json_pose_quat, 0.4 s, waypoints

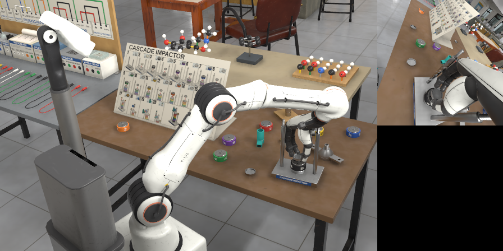R 644 -148 94, -2 -3 -100, 32 95 -4, 32, tips 22 37 177, 34 90 179, 9 90 178, -15 60 83, -31 58 75. Base. Camera -578 -875 1083, 59 62 -52, 69 -72 -7
{"arm": {"position": [0.644, -0.148, 0.094], "rotation": [0.008, -0.164, -0.986, 0.018], "gripper": 0.032, "thumb": [0.022, 0.037, 0.177], "index": [0.034, 0.090, 0.179], "middle": [0.009, 0.090, 0.178], "ring": [-0.015, 0.060, 0.083], "little": [-0.031, 0.058, 0.075]}, "base": [0.000, 0.000, 0.000]}

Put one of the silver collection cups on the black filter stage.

{"arm": {"position": [0.645, -0.148, 0.090], "gripper": 0.017, "thumb": [0.023, 0.045, 0.176], "index": [0.034, 0.086, 0.178], "middle": [0.009, 0.087, 0.177], "little": [-0.030, 0.057, 0.076]}}
